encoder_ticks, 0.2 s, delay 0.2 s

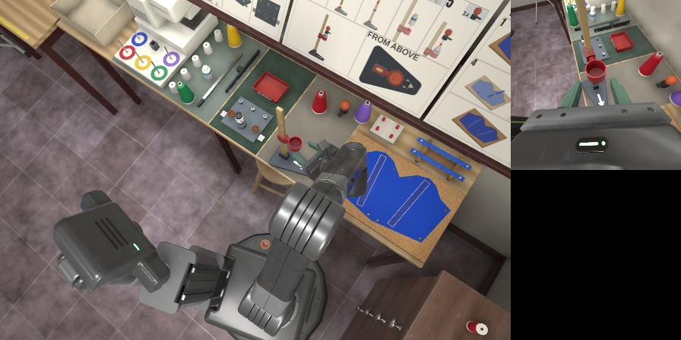R joints -76 31 99 68 55 62, 28 459 214, -68 41 -61, 51 86 1, 54. Torso joints 474. Base. Camera 118 81 1255, -20 25 -95, 94 31 -11
1188,2405,3175,2818,2679,2749,54,474,0,0,2048

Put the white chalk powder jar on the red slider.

1142,2300,3245,2821,2648,2801,54,474,0,0,2048
